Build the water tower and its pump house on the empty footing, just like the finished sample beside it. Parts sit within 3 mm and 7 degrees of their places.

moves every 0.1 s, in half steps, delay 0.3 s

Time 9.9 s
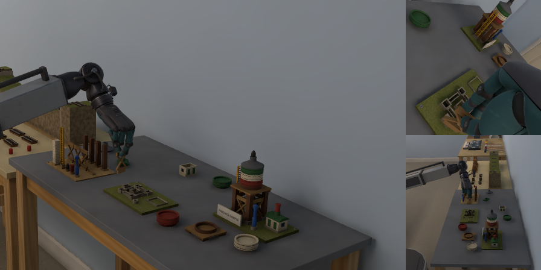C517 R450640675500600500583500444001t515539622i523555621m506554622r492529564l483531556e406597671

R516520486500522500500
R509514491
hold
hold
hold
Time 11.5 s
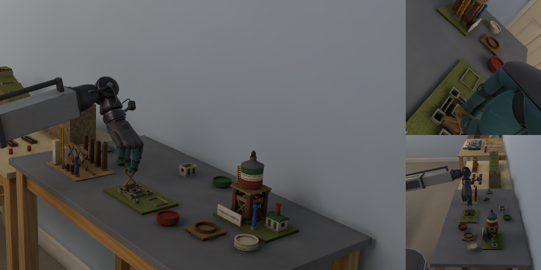C517 R456650669501600504568502427001t515539622i523556621m506554622r492529564l483531556e415605669

Rt500509497i500497499
hold
Rt500507498i500498500m499496499r500500499
R503500499t500502500i500499500m500499500
Rt500499500i499500500m500500499r499500500
Ri499500500m500500499r499500500
Rt500499499i500501500m500501499r500500499
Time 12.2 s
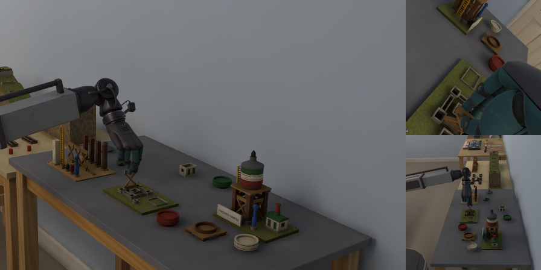C517 R456650669501600504568502427002t515539622i524556622m506555623r492529564l483531556e415605669

Ri500502500m500501500r500500499
R500500500t500497500i500503501m500503500
Rt500494500i500506501m500507500r500500503l500499504
Rt500493500i500507501m500508500l500500505
Rr499501509l500501509
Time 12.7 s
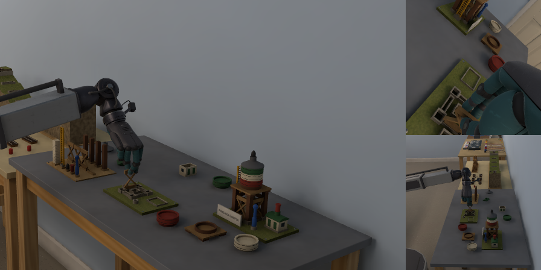C517 R457650669501600504568502427005t515537622i523558622m506556622r492529564l483531556e415605669

Rm500503501l500501506
Rr500501504l500500506
Rr500501503l500500505
Rr500501503
Rr500501503
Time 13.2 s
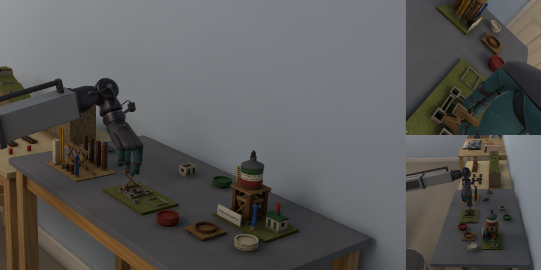C517 R456650669501600504568502427020t515530622i523565623m506565623r492530573l482531565e415605669

Rr500501502l500501502
hold
Rl500501502
hold
hold
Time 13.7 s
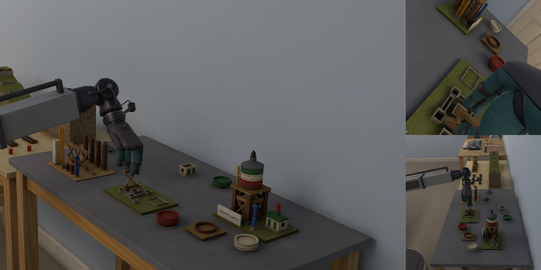C517 R456650669501600504568502427021t515530622i523565623m506565623r492532578l482532570e415605669

hold
hold
R502486501t500499500i500501500m500501500
R499470502500498500500t500498500i500503500m500502500
R489460512500488500500
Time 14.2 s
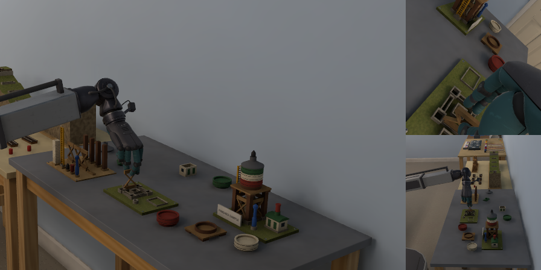C517 R456650669501600504568502427021t515530622i523565623m506565623r492532578l482532571e415605669

R478458525500476500500
R470466532500468500500
R468476535500464500500
R468484535498462499500
R468488535498464499500
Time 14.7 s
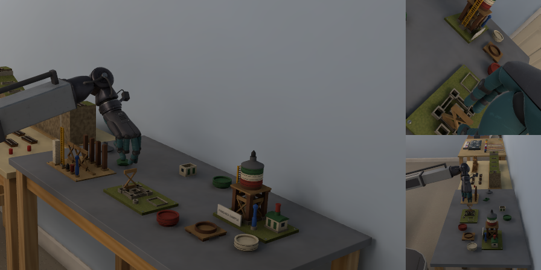C517 R452641673500600503578502438025t514528622i523568623m506567623r492532578l482532571e410597670

R466488534500464500500
R466490534500464500500
R466492534500464500500
R468494535500464500500
R468496535502464501500
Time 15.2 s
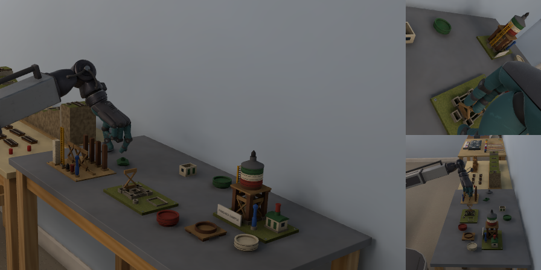C517 R444638681500600502593501464025t514528622i523568623m506567623r492532578l482532571e400595670

R468496535502464501500
R466498534501464498500
R466498534501462498500
R468500535500464500500
R468502535500464500500
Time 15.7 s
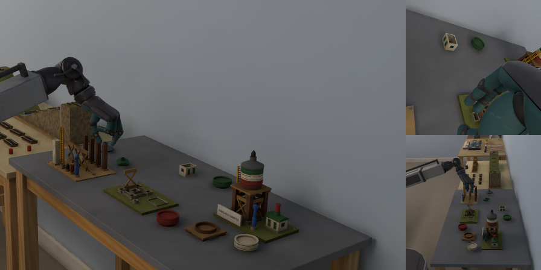C517 R434636692500600501600500501025t514528622i523568623m506567623r492532578l482532571e390594670

R468504535500464500500
R467506533500464500500
R468510535500464500500
R469516534500464500500
R467522533500464500500
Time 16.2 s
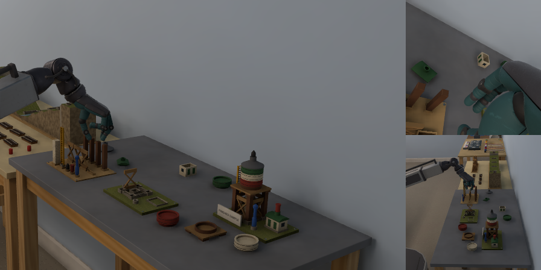C517 R425637701500600500594499534025t514528622i523568623m506567623r492532578l482532571e384595670

R470530532500466500500
R478536525502474501500
R487538516502484501500
R495524506
R499510502499498502500
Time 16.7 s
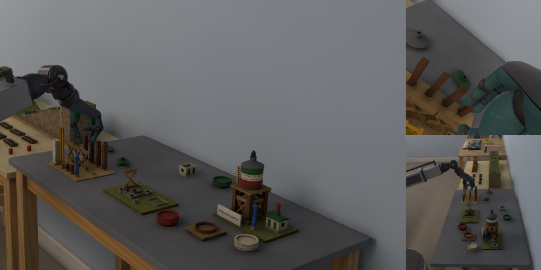C517 R417644710501600500580499560025t514528622i523568623m506567623r492532578l482532571e381601671

hold
hold
R502508496t501502500i500496500m500497500
R502514496t501506500i500493499m500494500
R503518499i500493499m500494500
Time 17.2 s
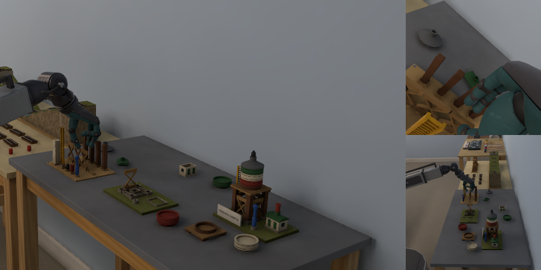C517 R416647710500600500578500563025t514528622i523568623m506567623r492532578l482532571e380603671

R502516501t500505500i500495499m500494500
R502514501t500504500m500494500
R501510498t500504500m500494500
Rt500504500m500494500
Rt500504500m500495499
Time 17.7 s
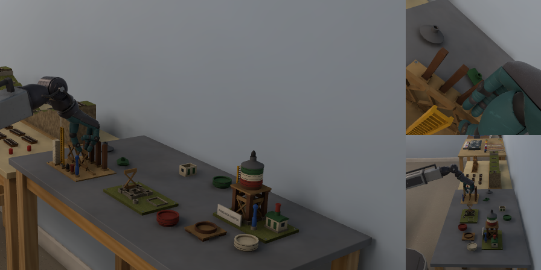C517 R416651710500600500578500563010t515534622i523560622m506559623r492532578l482532571e380606671

R502500501t499500500m500499499
Rt500503499i500503501m500497499l501500500
Rt501508497i500501500m499495498r500499497l501500498
Rt501510496i500499499m499494497r500499496l502499496
Ri500497499m499493497r500499496
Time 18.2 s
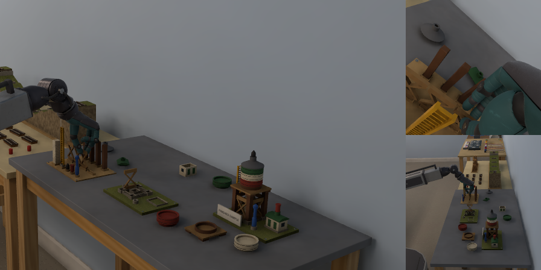C517 R416651710500600500578500563006t515537622i523560622m506555623r492532578l482532571e380607671

Rm500493497r500499496l502499496
Rr500499496l502499496
Rt501507498r500499496l501499496
Rr500499496l501499496
Rr500499496
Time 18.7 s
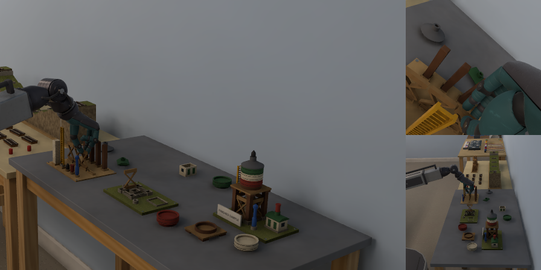C517 R416651710500600500578500563003t515539621i523558622m507555624r492530573l483530564e380607671

Rr500499496l501500498
Rr500499496l500501498
R503498499
R503486499r499500496l500501499
R504468497
R519442485m499492496r500500497l500501499
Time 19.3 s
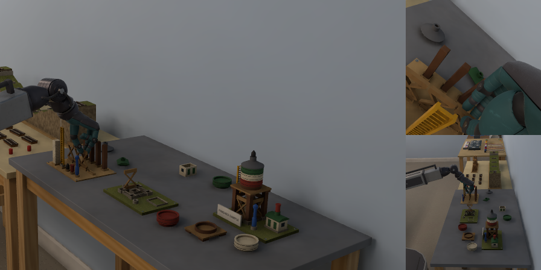C517 R416651710500600500578500563003t516539622i523558622m507555624r492528567l483530559e380607671

R538424470
R557424455
R569434446t499507497i499498500m499495498l501500500
R577446439
R581456436
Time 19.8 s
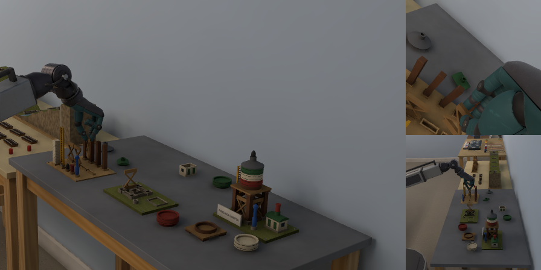C517 R422636704500600500578500563002t517539622i524559622m506553623r492528564l483531557e387594667

R584466433
R588474431500500500500
R589486429
R589500429t498506498
R584522433500500500500
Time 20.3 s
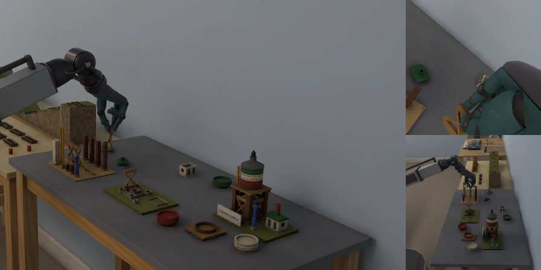C517 R444625687500600500578500563001t516540621i523559622m506553623r492528564l483531556e405584653

R577544439
R559570452
R539586468
R521580486
R506560497
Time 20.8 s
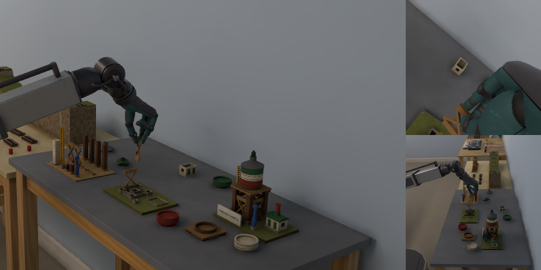C517 R464633670499600500577500563002t516539622i523559622m506553623r492528564l483531556e424591639

R500532500
R500512500
hold
hold
hold
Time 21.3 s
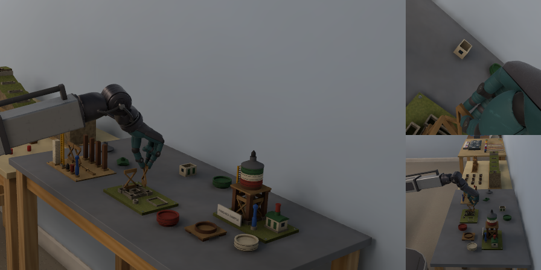C517 R467646668500600500578500563002t516539622i523559622m506553623r492528564l483531556e425602638

hold
R499500502
hold
hold
Rt497506498m500495498
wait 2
R500500500503488499500
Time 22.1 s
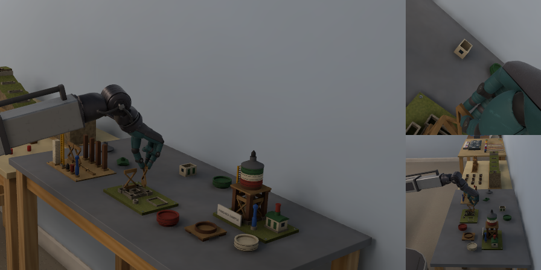C517 R466646669500600500578500563002t516539622i523559622m506553623r492528564l483531556e425602638

R499502497506474497500
R498504495506470497500
R498504495505472498500
R498502499505476498500
R499502497505482498500
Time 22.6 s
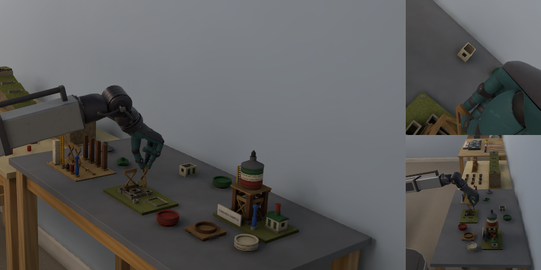C517 R466647668501600502570497572002t515539622i523559622m506553624r492528564l483531556e427603634

R499502497503486499500
R500502500503492499500
R502500501502496501500
hold
hold
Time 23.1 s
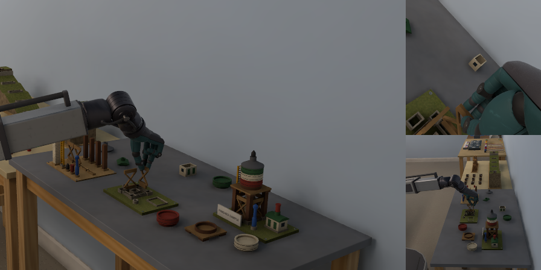C517 R466647668502600506556494583002t515539622i523559622m506553624r492528564l483531556e429605630

hold
R498502499499506497500
R498504499498510495500
R498506499
R500508500498502499500
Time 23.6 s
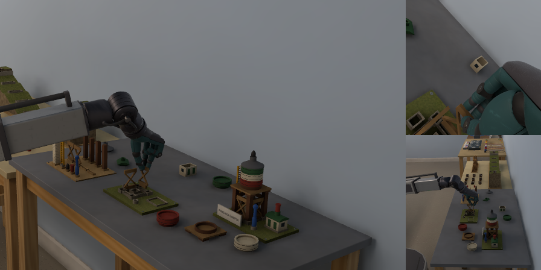C517 R466647668502600507555493583002t515539622i523559622m506553624r492528564l483531556e430605630

R502510501
R501510503
R502510501
R500510500
hold
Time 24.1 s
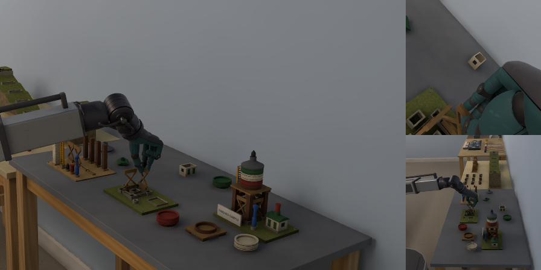C517 R466649667504600506558493581002t515539622i523559622m506553624r492528564l483531556e427606631

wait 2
Rt499504498m500496498
Rt500501500i500499500m500499500
R502500501t500499500i500501500m500501500r500500499
Rr500500499
Rt499499500m500501500r499500500
Ri500502501m500501500r499500500
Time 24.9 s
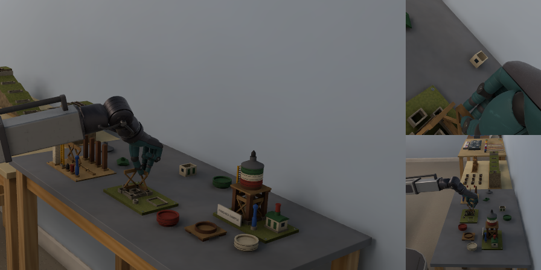C517 R466650667504600506558493581004t515538622i523559622m506554624r493528564l483531556e427607631

Rt500497500i500504501m500503500r500500501
Rt500494500i500507501m500508500r500500503l500499504
Rt500493500i501507500m500510499r500499505l500500505
Ri501504500r499502508l500501509
Ri501501500r499501506l500501506
Ri500499500
Ri500498500r500501503l500501502
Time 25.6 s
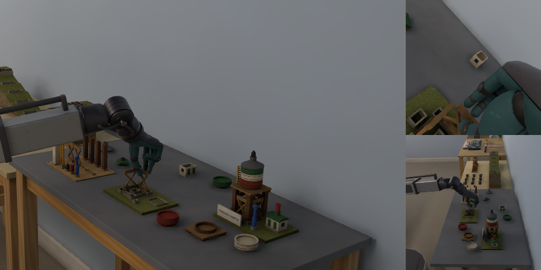C517 R466650667504600506558493581017t515532622i523566623m506562624r492528568l483530559e427607631

Rr500501503l500501502
Rl500501502
Rr500501502l500501505
hold
Rr500501501
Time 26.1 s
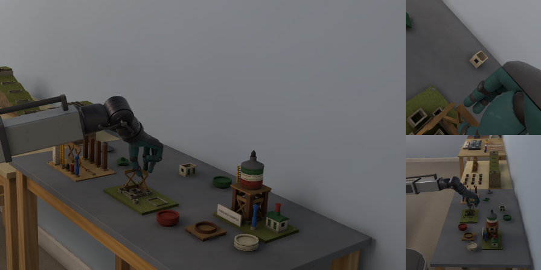C517 R466650667504600506558493581021t515530622i524565623m506566623r491530576l482532567e427607631

hold
R500498500t500499500i500501500m500501500
R500484500t500498500i500502500m500502500
R497466505i500502500
R479446523500504500500
R457434543500506500500
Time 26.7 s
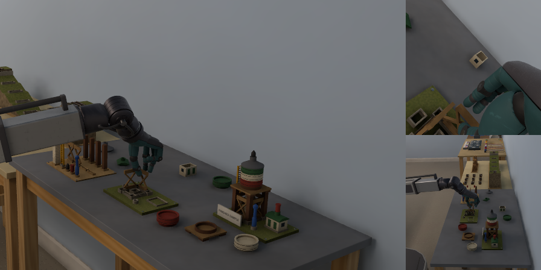C517 R465649667504600506558493581022t514529622i524566623m506567623r491531579l482532570e427606631

R437438560497508501500
R428450569496508503500
R423462575498508504500
R422470577499508502500
R422474577499510502500
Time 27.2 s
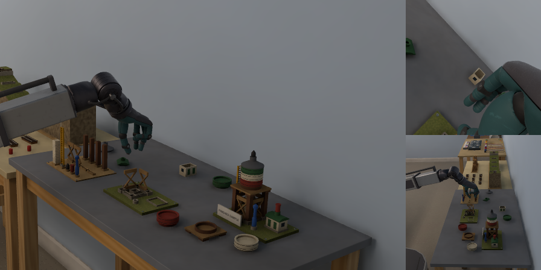C517 R455635677504600504562494578025t514528622i524567623m506568623r491531579l482532570e419596638

R421480578499510502500
R418486579499510502500
R419492577498510504500
R419500577498508504500
R421508578498508504500
